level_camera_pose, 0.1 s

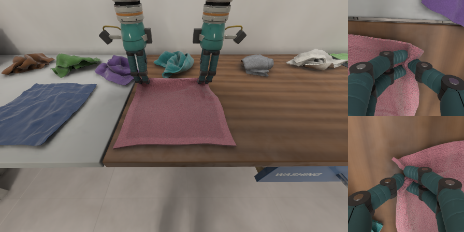R 95 194 366, 0 100 1, 0 1 -100, 0, tips 0 -10 146, 12 5 147, -12 6 147. L -97 192 362, 1 100 4, 1 -4 100, 0, tips 0 10 146, 12 -5 146, -12 -5 147. Base. Head 0 45. Camera 1035, 0 71 71, 100 0 0
R524548341500600501500501400000t500500500i500500500m500500500 L476548340501600504501496600000t500500500i500500500m500500500 B500500500 E500500

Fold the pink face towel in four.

R524543339500600508500508400000t500516493i500489495m500489495 L476543338501599511500489599000t500484493i500510496m500511495
